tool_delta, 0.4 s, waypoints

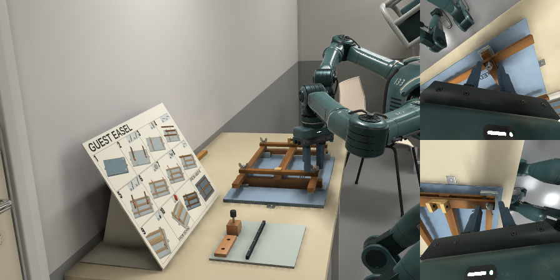R 366 459 1663, 0 100 0, 100 0 -2, 37. L 273 462 1378, 1 100 0, -88 1 -47, 35. Base. Camera 1323, -2 26 97, 100 6 0

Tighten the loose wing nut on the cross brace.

R499499500500500407502 L500500501500500407505 B500500500
